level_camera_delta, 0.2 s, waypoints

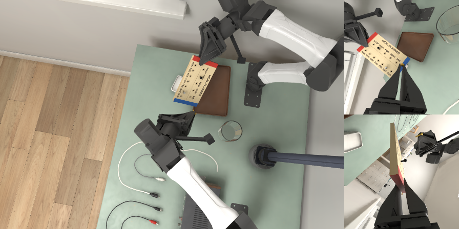R 94 732 314, -79 26 -56, 27 -67 -69, 12. L 65 768 139, 36 58 73, 8 76 -64, 7. Camera 954, -1 98 18, 100 1 0

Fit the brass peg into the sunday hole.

R500500500500500500490 L485498510497491488498
